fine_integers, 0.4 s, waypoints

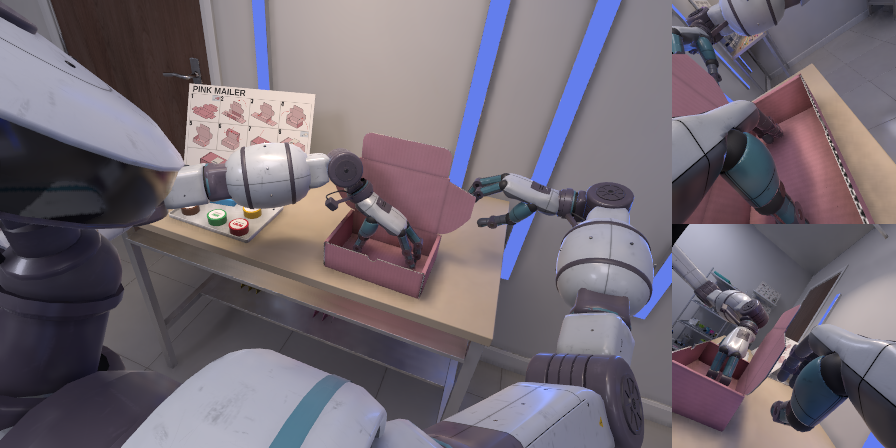R 891 -276 946, 8 67 -74, 10 73 67, 31, tips 21 33 153, 30 84 155, 5 84 154. L 789 -88 820, 3 -3 -100, -14 99 -3, 119, tips 21 14 152, 30 -129 154, 6 -130 154. Base. Camera 43 -249 1445, 76 30 -58, 39 -92 4
89135,-27621,94572,1860,28881,11208,3115,2115,3254,15302,3027,8413,15465,549,8405,15416,78937,-8845,82006,-2146,31059,-438,11900,2116,1415,15164,3011,-12921,15375,598,-12985,15433,0,0,0

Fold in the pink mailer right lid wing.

86358,-27534,94507,1866,28890,11211,3108,2130,3254,15304,2935,8334,15475,555,8501,15543,78919,-8814,80904,-2184,31163,-159,11900,2145,1378,15184,3004,-12948,15381,598,-13185,15533,35,33,-1
